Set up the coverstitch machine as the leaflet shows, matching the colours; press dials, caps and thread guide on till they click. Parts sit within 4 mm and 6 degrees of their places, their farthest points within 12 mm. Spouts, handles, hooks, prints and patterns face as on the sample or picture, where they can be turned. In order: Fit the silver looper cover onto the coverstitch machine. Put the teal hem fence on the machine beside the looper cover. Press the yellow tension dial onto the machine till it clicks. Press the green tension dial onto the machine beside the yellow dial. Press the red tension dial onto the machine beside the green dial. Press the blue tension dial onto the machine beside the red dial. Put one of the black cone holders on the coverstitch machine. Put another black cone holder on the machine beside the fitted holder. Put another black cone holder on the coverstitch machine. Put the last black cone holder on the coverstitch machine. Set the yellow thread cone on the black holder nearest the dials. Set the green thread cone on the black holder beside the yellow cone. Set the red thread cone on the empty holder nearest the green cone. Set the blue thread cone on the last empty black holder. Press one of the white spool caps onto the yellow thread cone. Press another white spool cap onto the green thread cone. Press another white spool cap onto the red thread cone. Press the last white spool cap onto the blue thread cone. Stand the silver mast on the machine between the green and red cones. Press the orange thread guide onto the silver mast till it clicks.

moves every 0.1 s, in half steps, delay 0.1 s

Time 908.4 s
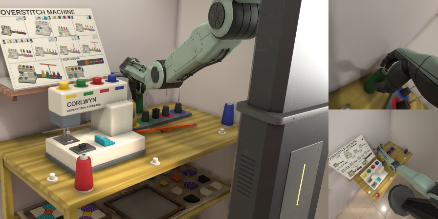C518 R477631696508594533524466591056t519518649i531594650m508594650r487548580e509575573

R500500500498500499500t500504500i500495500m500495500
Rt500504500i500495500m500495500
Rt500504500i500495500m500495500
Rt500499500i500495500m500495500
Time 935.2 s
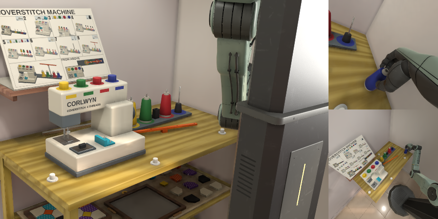C518 R585631672498598519491481598045t519523649i531588650m508588650r487548579e567601553

Rt500499500i500495500m500495500
Ri500495500m500495500
Rt500502500i499499500m500499500
Rt501510498i499498499m500499499r500501499
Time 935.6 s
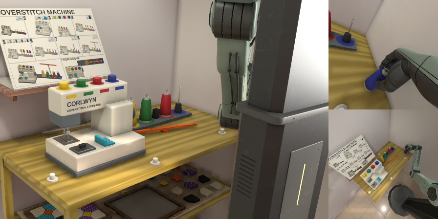C518 R585631672498598519491481598041t519522649i531583650m508583650r487548579e567601553

Rt502518497i499496499m500496498r500500497
Rt502520496i499492498m500492497r500500496
Ri499491498
Rt501518496i499490498m499491497r500500497
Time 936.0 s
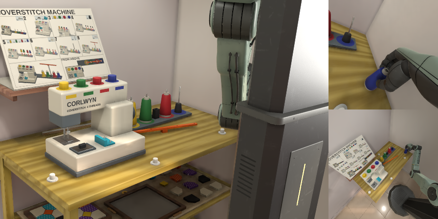C518 R585631672498598519491481598038t520527648i531584650m508584650r487548576e567601553

Rr500500497
Rr500500497
R500498500r500501497
R500490500r500501497
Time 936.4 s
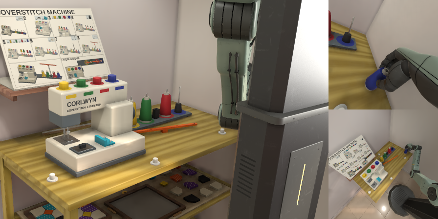C518 R585631672498598519491481598037t519527649i531583650m508583649r487548572e567601553

R500482500
R497472500r500501497
R492466504
R476452514
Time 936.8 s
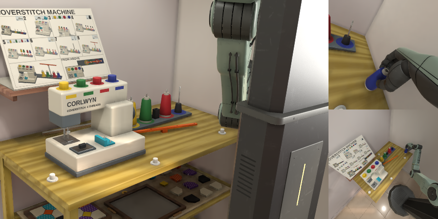C518 R584626672498598519491481598037t519527649i531583650m508583649r486550568e567600554

R459442524r500502499
R443440531
R432440536
R427442535
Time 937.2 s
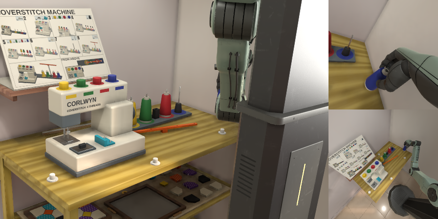C518 R575615678498598519491481598037t519527649i531583650m508583649r486552567e565597560

R424444530
R424444527
R424444527
R422446528
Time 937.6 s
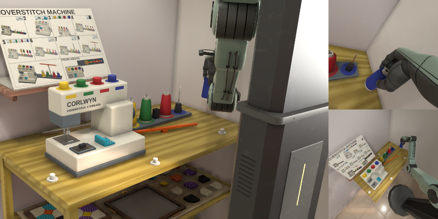C518 R558602685499598519491481598037t519527649i531583650m508583649r486552567e558591568

R421450530
R420454531
R420460531
R429474526
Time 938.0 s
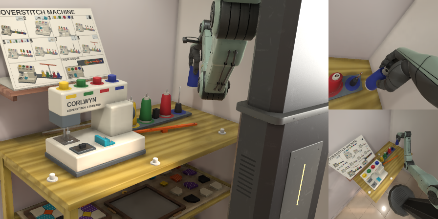C518 R540591692499598518491481598037t519527649i531583650m508583649r486552567e549583576

R443488521502498501500
R459496517
R474500510
R485500506
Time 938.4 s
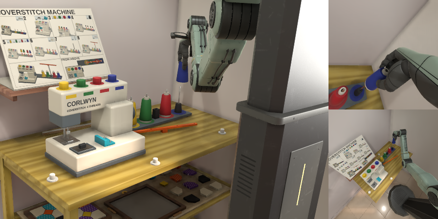C518 R528589696498598519490481598037t519527649i531583650m508583649r486552567e543578580

R493500502
R497500500
hold
R500500500
Rt500518496m500492498
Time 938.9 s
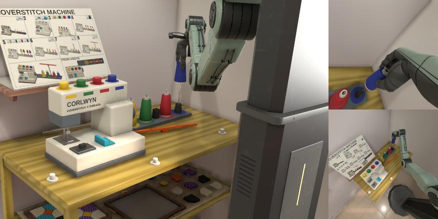C518 R527589697498598519490481598037t519527649i531583650m508583649r486552567e542577580

hold
hold
R501508498497502500500
R501516498
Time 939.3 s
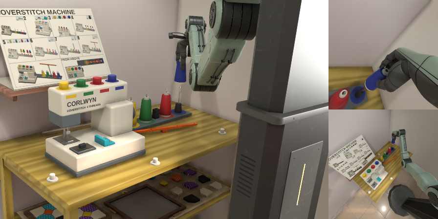C518 R527590697498598519491481598037t518527648i531583650m508583650r486552567e542577580

R501518498
R501518498
R500518500
R500518500
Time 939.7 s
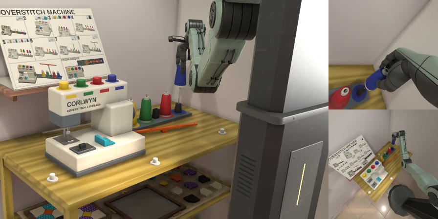C518 R527594697498598518491482598037t518527648i531583650m508583650r486552567e542579580

R498524499
R498534499
R500548500
R500560500
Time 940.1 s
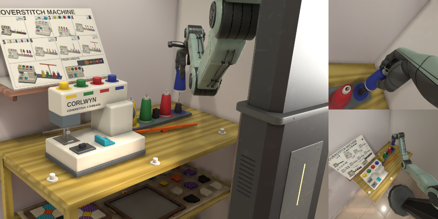C518 R527601697498598518491482598037t518527648i531583650m508583650r486552567e542581578

R500570500t503518496
R500576497
R500570497
R500562500500500500500
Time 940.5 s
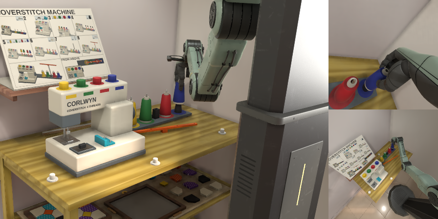C518 R527617697498598518491482598037t519527649i531583650m508583650r486552567e542585574

R500548500
R500530500
R500516500
R500508500
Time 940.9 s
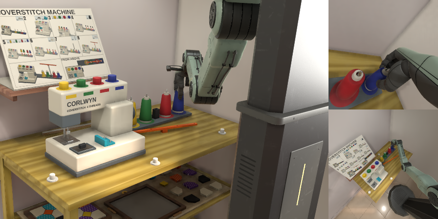C518 R527626697498598517491482598037t519527649i531583650m508583650r486552567e542587573

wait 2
R501502498t501514497i499493498m500494498
Rt500505499i500498499m500498499
Rt500499500i500501500m500501500
hold
Rt500499500i500501500m500501500
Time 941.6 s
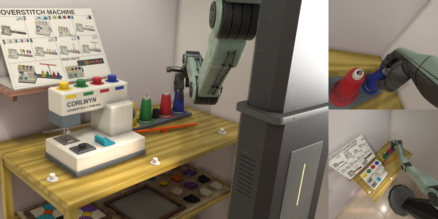C518 R527627697498598518491482598040t519525649i531585650m508584650r486552567e542587572

Ri500501500m500501500
Rt500497500i500503500m500503500
Rt500493500i500507500m500508500r500498503
Rt501493500i500508500m500508500r500497507
Rt501496500r500497508
Rr500499507
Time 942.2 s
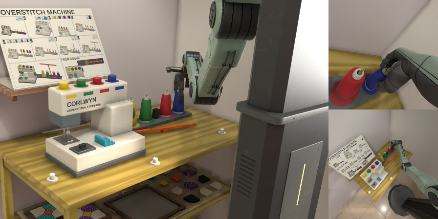C518 R527627697498598517491482598055t519518649i531593650m508593650r487549572e542587572

Rr500500505
Rt500501500
Rr500500502
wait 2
R500496500
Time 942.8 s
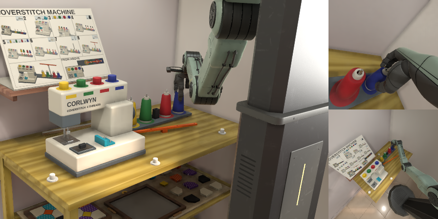C518 R527627697498598518491482598056t520519649i531594650m508594650r487549579e542587572

R500488500
R498476499
R498454499
R499436502
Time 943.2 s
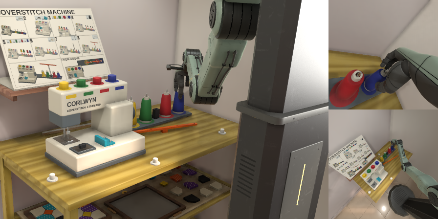C518 R527623697498598518491482598056t520519649i531594650m508594650r487549579e542587573

R496434502
R489442501t500502500i500498500m500498500
R462464503497500500500t500505500i500495500m500495500
R432484506496500499500t500508500i500492500m500492500
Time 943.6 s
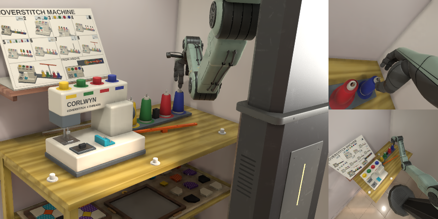C518 R523609697498598517491483598052t520520649i531592650m508592650r487549579e540583576

R412500503496500499500t500510500i500490500m500490500
R403512498496500499500t500502500i500499500m500499500
R404526486t500507499i499497499m500497499r500500498
R408536474497500500500t499500500i500498500m500498500r500500501
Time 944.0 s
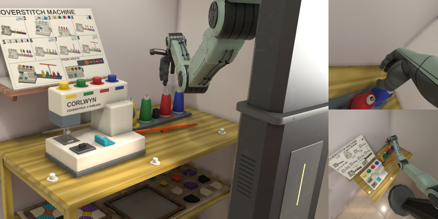C518 R505611697498599514491486599039t520527649i531585650m508585650r487549579e532579578

R416546465t500503500i500496500m500496500r500500501
R421552461t500499500i500501500m500501500
R425556460498500499500t501508499i499498500m500497499r500500498
R427556461t500500501i500499500m500499500r500499500
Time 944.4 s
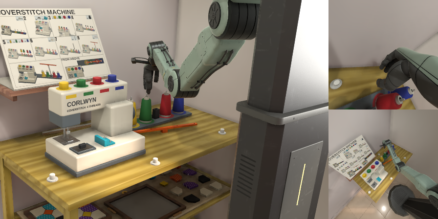C518 R487622689498599513492487599034t519530648i531583650m508583649r487549580e523582573

R428558462497500500500t500501500i500499500m500499500r500499500
R430554463t500507498i500496499m500496499r500500498
R439546468t500499500i500499500m500500501r500501500
R451538472
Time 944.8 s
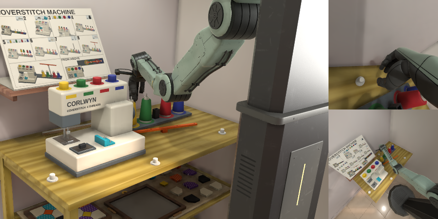C518 R469635680499599511492489599024t520536647i530580649m508579649r487548578e515585567

R462528478m500502501r500500502
R472522484498498499500
R480516490
R485510493
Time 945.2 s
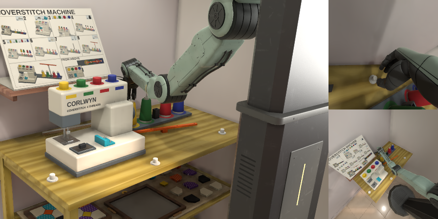C518 R463640676499599510491490599031t520531649i530580650m508581650r487548580e512585565

R491506495
R497502498
R498500499
hold
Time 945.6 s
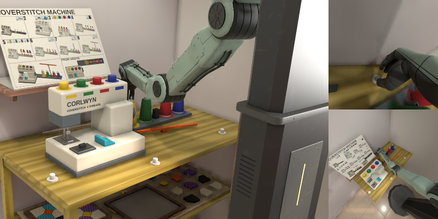C518 R461641675499599510491490599031t520531649i530580650m508581650r487548580e511585565

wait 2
R501508498
R501518498
R501524498
R500524497
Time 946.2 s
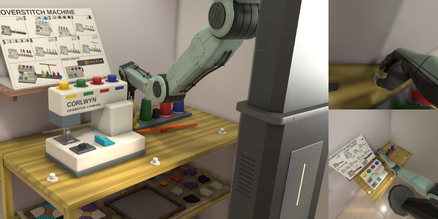C518 R461644675499599510491490599031t520531649i530580650m508581650r487548580e511585565

R500522497
R500516500t500502500m500498500
R502510501t500506500i500496500m500495500
R502506501m500495500
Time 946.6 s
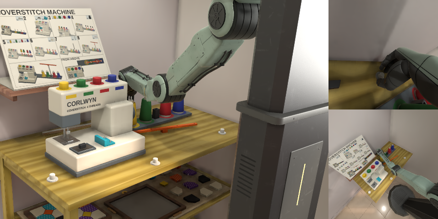C518 R461648675499599510491490599029t520532649i530580650m508580650r487548580e511585565

R500502500t500505500i500496500m500495500
Rt500504500i500496500m500495500
Rt500504500i500496500m500495500
Rt500504500i500496500m500495500
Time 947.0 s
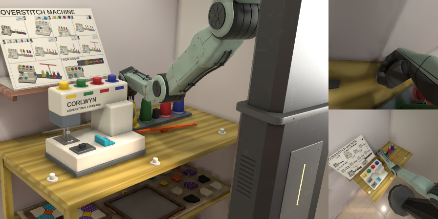C518 R461649675499599510491490599015t520539649i530574650m508572650r487548580e511585565

Rt500504500i500496500m500495500
Rt499500500i500496501m500499500
Ri500496500m500500499
Ri500495500
